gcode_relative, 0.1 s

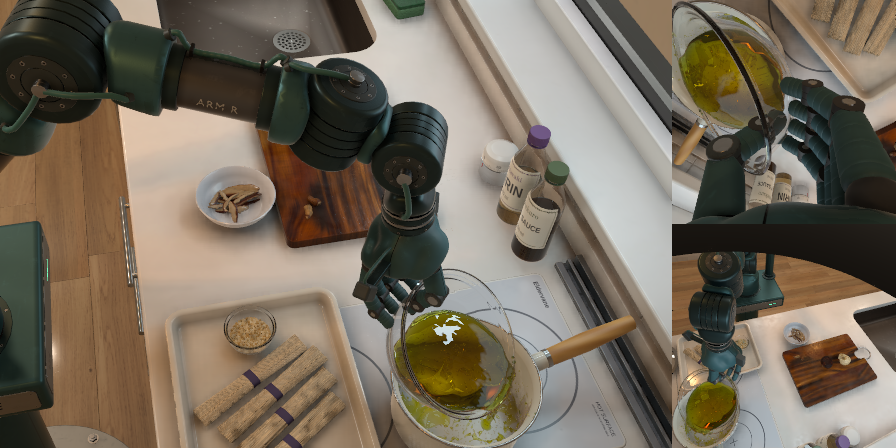R 629 -229 178, 8 -8 -99, -70 70 -11, 1, tips 0 -9 143, 35 5 146, 12 11 146, -12 11 146, -35 4 145. Camera 357 -766 999, 20 62 -76, 97 -24 6

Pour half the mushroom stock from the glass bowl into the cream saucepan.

G91 G1 X0.8 Y-0.3 Z0.7 A0.6 B0.5 C0.0 S0.0
